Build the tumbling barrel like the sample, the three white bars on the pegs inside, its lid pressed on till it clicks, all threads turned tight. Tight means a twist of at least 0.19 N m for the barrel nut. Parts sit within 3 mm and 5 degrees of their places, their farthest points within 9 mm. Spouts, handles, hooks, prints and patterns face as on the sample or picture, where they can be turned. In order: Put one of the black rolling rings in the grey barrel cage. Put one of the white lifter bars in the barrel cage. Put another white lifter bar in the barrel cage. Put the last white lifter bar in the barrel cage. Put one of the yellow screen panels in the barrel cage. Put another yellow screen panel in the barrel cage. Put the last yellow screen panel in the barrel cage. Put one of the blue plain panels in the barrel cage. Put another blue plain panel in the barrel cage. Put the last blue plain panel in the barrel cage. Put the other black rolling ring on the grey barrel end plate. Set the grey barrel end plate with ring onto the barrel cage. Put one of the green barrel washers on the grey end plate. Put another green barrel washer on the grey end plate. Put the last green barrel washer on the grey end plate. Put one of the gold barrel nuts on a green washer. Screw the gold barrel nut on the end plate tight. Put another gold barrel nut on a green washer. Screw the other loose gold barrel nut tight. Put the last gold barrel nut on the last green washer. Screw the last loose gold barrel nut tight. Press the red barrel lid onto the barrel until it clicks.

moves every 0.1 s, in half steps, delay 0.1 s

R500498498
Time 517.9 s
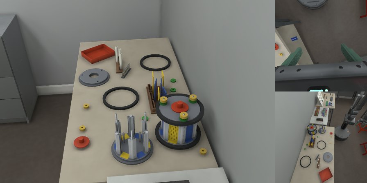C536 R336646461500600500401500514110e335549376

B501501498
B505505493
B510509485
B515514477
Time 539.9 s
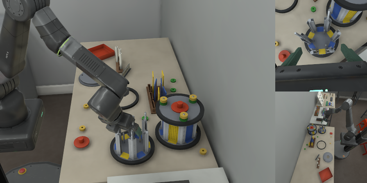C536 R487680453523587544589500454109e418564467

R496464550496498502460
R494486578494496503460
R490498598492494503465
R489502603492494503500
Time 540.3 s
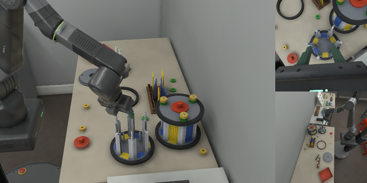C536 R486671463521588542590500456043e412559475

R489506607492494503500
R489508605492494503500
R489508605492494503500
R489508603492494503500
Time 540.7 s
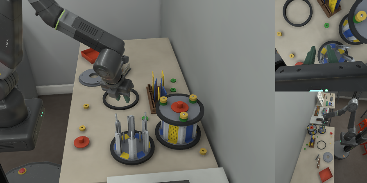C536 R484672486516592537592500461030e408556487

R489508605492494503500
R491508606492494503500
R489510603492494503500
R489512603492494503500
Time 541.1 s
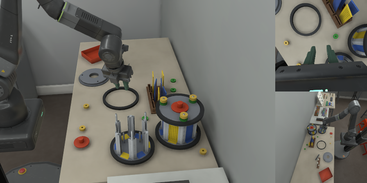C536 R482674509512594531594500465030e407555498

R489512603492494503500
R491510604492494501500
R491510604492494501500
R489512603492494503500
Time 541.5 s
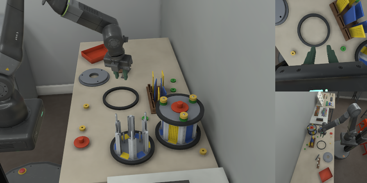C536 R481677532509597525595499469030e408557509

R489512603492494503500
R490512601492494501500
R492512602494494501500
R492512602494494503500
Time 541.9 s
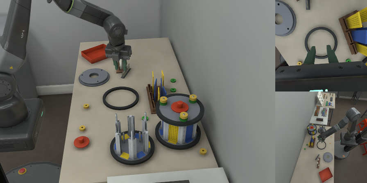C536 R479680555506598518596499474030e409561522

R492512602492494503500
R489512603492494501500
R490514601492494501500
R492514602492494501500
